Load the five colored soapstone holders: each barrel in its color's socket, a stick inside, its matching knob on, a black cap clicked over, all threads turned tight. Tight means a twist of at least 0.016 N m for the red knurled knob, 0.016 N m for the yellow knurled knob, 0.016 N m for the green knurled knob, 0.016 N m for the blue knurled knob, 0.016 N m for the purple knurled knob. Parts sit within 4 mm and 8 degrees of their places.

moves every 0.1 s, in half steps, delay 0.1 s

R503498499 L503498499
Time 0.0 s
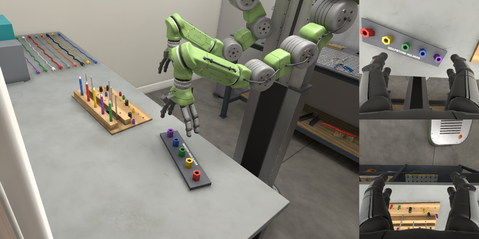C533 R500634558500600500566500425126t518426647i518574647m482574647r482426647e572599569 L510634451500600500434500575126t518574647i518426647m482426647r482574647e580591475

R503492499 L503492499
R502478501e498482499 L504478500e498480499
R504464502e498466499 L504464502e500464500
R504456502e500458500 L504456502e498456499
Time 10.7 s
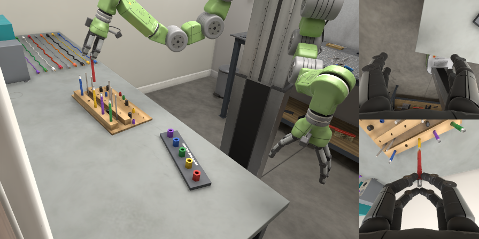C533 R417596508459590486533500406004t518491647i518511646m482506645r482494645e503582539 L596624392500600500425500566126t518574647i518426647m482426647r482574647e617581464

R581510427500506500500
R581512427500506500500
R583510428t500507497i500489496m500492497r500508497
R583510428499504497500t500505498i500493497m500496498r500504498
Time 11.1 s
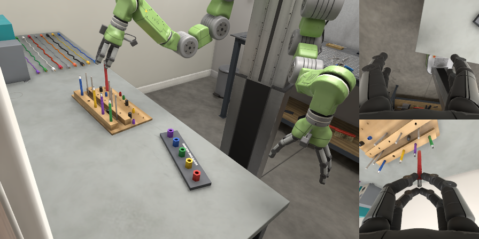C533 R434598491458590488528500404004t518491647i518511646m482506645r482494645e513586533 L597624392500600500425500566126t518574647i518426647m482426647r482574647e617581464

R580510428498506499500t500506498i500492497m500494498r500505498
R580510428498506499500t500504499i500494498m500497499r500503499
R582510430500504500500t500504498r500503499
R582510430500504500500
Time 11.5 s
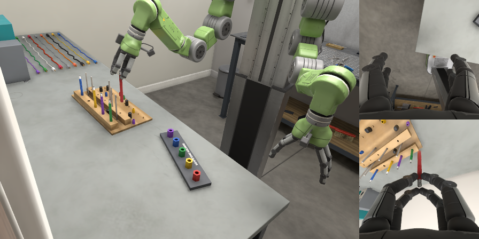C533 R452600475458590489524500403004t518491647i518511647m482506646r482494646e522588527 L597624392500600500425500566126t518574647i518426647m482426647r482574647e617581464

R580510431499506497500
R579508430499506497500
R580508428498504499500
R579510430500504500500
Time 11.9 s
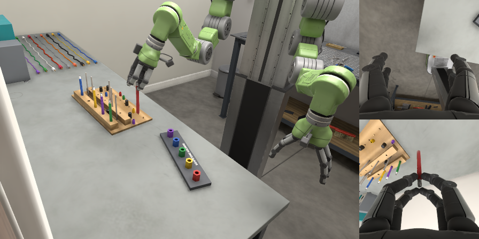C533 R470603459458590492520500402005t518491647i518512647m482506646r482494646e529588520 L597624392500600500425500566126t518574647i518426647m482426647r482574647e617581464

R580510431500504500500
R582508430498504499500
R580508431498504499500
R579508430498506499500t500505498i500493497m500496498r500504498
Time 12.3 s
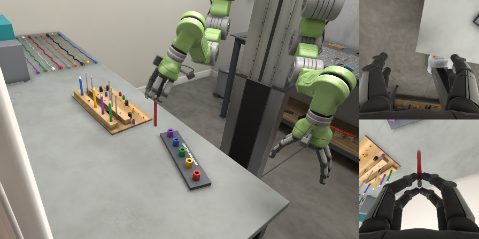C533 R485605445458590493517501401005t518491647i518512647m482506646r482494646e535586511 L597624392500600500425500566126t518574647i518426647m482426647r482574647e617581464

R578510432498506499500t500506498i500491497m500495498r500506498 L501498503
R579510433498504499500t500507497i500490496m500493497r500507497
R576512433498504499500i500489495m500492496r500508496
R571516437498504499500t500508497i500488495m500491496r500509496
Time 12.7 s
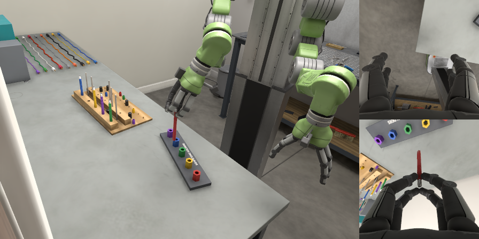C533 R505608427457590496512501401004t518491647i518511647m482506646r482494646e542581500 L597624392500600500425500566126t518574647i518426647m482426647r482574647e617580464

R564526444
R557534452497502501500t500508496i500488495m500491496r500509496
R544544464
R527550477497502498500
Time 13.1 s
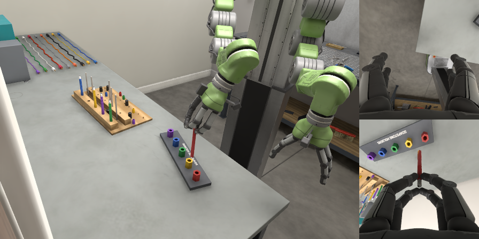C533 R519613414457590497509501400004t518491647i518511646m482506645r482494645e548576491 L597624392500600500425500566126t518574647i518426647m482426647r482574647e617580464

R514542490
R503528499
R498516503t500505498i500493497
Rt500498502i500503502m500501501r500499501
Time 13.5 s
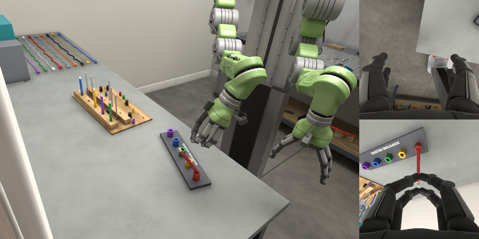C533 R524622410457590497508500400000t518495645i518507645m482506645r482494645e550576489 L597624392500600500425500566126t518574647i518426647m482426647r482574647e617580464

Rt500501502i500499502m500498501r500502501
Rt500502501r500502501
Ri500496500
Rt500505498i500494497m500493497r500507497
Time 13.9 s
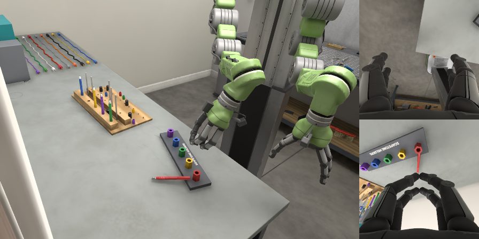C533 R523623410458591496508500400000t518494647i518508647m482507647r482493647e550577489 L597624392500600500425500566126t518574647i518426647m482426647r482574647e617580464

Ri500494497
hold
Ri500494498r500507497
B505503500
Rr500506497 B516510501
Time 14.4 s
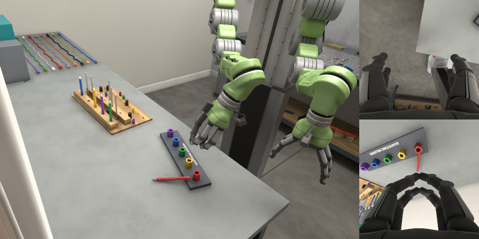C533 R523623410458591496508500400000t518495647i518507647m482506647r482494647e550577489 L597624392500600500425500566126t518574647i518426647m482426647r482574647e617580464

B528518501
Rt500504498i500495497 B536524501
Rm500494497 B539525501
B535522502
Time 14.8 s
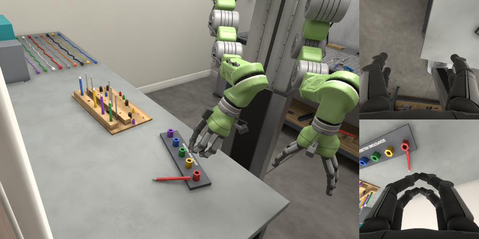C533 R522622399458591495508499400000t518495647i518507647m482506647r482494647e548576476 L595623381500600499424500566126t518574647i518426647m482426647r482574647e615581452

Rt500503498i500495498m500495497r500506497 B526517501
B512509500
Rr500505497
Rm500495498r500505498
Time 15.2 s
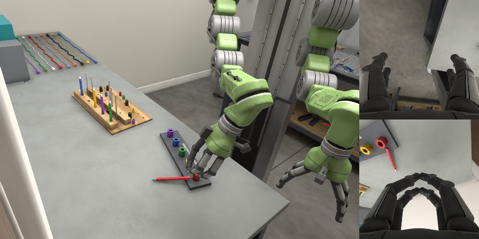C533 R520624381458591497508500400000t518495646i518507646m482507646r482494646e547577463 L594625364500600501424500565126t518574647i518426647m482426647r482574647e614580439

hold
Rr500505498
Ri500496498
Rt500503499
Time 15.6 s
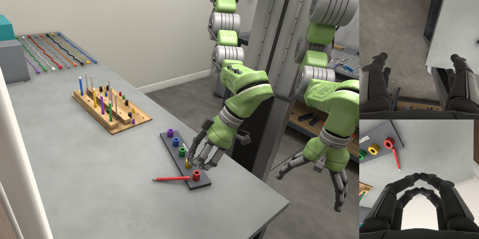C533 R521622386458590495509499400000t518495646i518507646m482507646r482494646e547577464 L594623369500600499424500565126t518574647i518426647m482426647r482574647e614580439

Rr500504498
hold
Rm500496498
Rt500502498 L500494510
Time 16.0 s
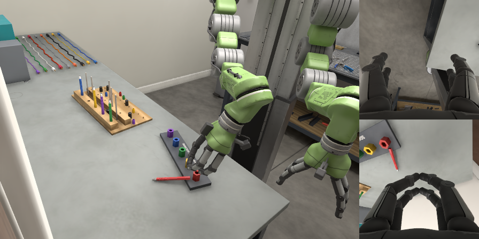C533 R521624383458591496508500400000t518495646i518508646m482506646r482494646e547577463 L594624366500600500424500565126t518574647i518426647m482426647r482574647e614580439

R499492504
R498486499
R499474497 L499502497
R499466502
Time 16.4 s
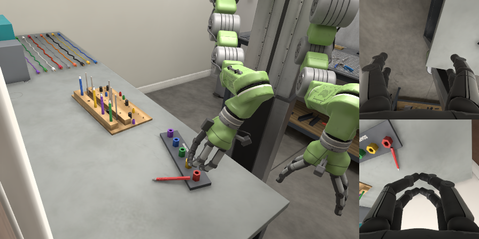C533 R521621384458591496509500400000t518494646i518507646m482507646r482494646e547576463 L594624366500600500424500565126t518574647i518426647m482426647r482574647e613580439

R499466504
R500474507
R500486507
R499494504
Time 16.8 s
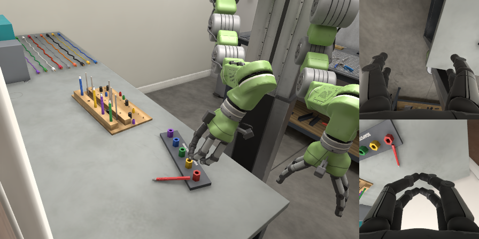C533 R521615384458591496509499400000t518494646i518507646m482507646r482494646e547575463 L594624366500600500424500565126t518574647i518426647m482426647r482574647e613580439

hold
hold
hold
hold
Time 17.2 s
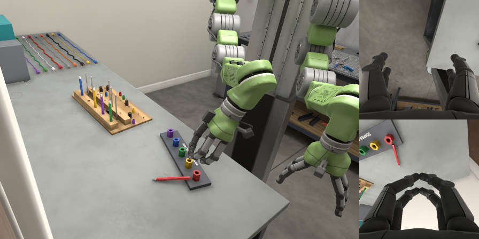C533 R520615384458591496509500400000t518494646i518507646m482507646r482494646e547574462 L594624366500600500424500565126t518574647i518426647m482426647r482574647e613580439

Rr500503498
R500498507
Rm500497498
hold
hold
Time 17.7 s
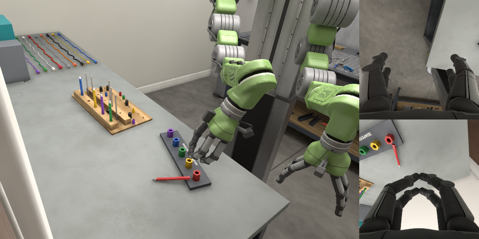C533 R520615384458591496509500400000t518494646i518507646m482507646r482494646e547574463 L594624366500600500424500565126t518574647i518426647m482426647r482574647e613580439

Rt500501499i500498499m500498499r500502499
R499498504t500490504i500511504m500511504r500489504
Rt500469508i500536508m500533508r500470507
Rt500449506i500549506m500559504r500444505
Rt500447499i500551498m500549500r500449500
Rt500462494i500540493m500538494r500461495
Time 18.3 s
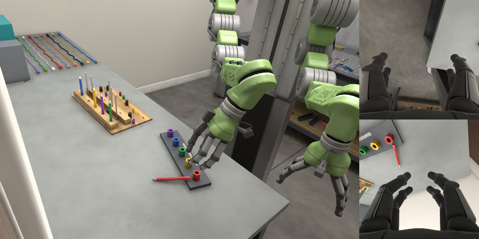C533 R520615384458591496509500400054t518466654i518536654m482535654r482467653e547575463 L594624366500600500424500565126t518574647i518426647m482426647r482574647e613580439

Rt500480494m500520494r500478494
Rt500490496i500511496r500488496
hold
hold
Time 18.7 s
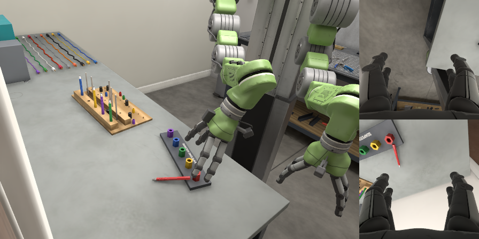C533 R520615384458591496509500400126t518427647i518574647m482573648r482427648e547574463 L594624366500600500424500565126t518574647i518426647m482426647r482574647e613580439

R499486504t500508500i500497500m500496500r500504500
R499476504500498500500t500514500i500490500m500490500r500510500
R495478507500488500500i500488500m500488499r500512499
R492486509501474498500t500509500i500490500m500491499r500509499
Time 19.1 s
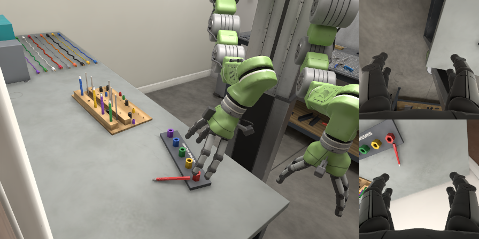C533 R520613384458591496509500400121t518433647i518570647m482570648r482430648e547574462 L594624366500600500424500565126t518574647i518426647m482426647r482574647e613580439

R487498513501458496500t500506500i500490499m500490499r500509499
R483510515502442494500t500505500i500489500m500489500r500511500
R480520518505432493500t500504500i500489500m500488500r500511500
R480522518505428493500t500505500i500488500m500488500r500512500
